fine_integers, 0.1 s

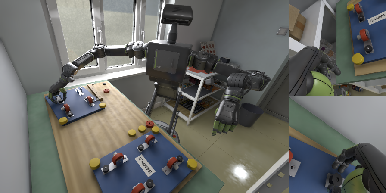R 496 -576 50, 1 0 -100, 82 -57 1, 30, tips 15 24 124, 24 69 125, 6 69 125, -10 41 65, -22 39 59. L 477 332 177, 0 0 -100, -99 17 0, 14, tips 15 -26 124, 15 -67 125, 6 -43 74, -9 -40 66, -21 -39 59. Base. Camera 972 176 565, -81 -28 -52, -37 92 8
49636,-57581,5013,27823,14531,98,3004,1476,2406,12404,2400,6918,12545,649,6903,12509,-1008,4103,6475,-2161,3920,5934,47653,33236,17662,-20229,24016,63,1398,1463,-2647,12409,1488,-6744,12516,644,-4345,7434,-948,-4022,6554,-2112,-3913,5916,0,0,0

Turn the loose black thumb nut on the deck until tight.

51838,-57575,5093,27816,14527,77,2984,1492,2424,12404,2410,6954,12553,649,6896,12513,-1008,4003,6575,-2089,3890,5966,47658,33240,17657,-20234,24021,59,1424,1395,-2623,12401,1445,-6765,12489,636,-4348,7447,-950,-4023,6561,-2136,-3914,6006,4,0,0
